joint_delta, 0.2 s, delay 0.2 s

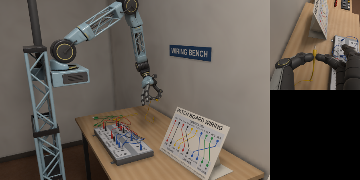R joints -1 54 16 111 -75 52 -113, 656 -25 276, 7 -59 -80, -99 -17 4, 4, tips 0 -16 158, 30 94 176, 0 11 161, -30 95 176. Torso joints 823. Base. Camera -148 -1488 765, 39 89 -24, 91 -41 -5

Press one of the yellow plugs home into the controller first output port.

R530445493554577393778496t500515490i500500500m500476483r500500500 B500500500
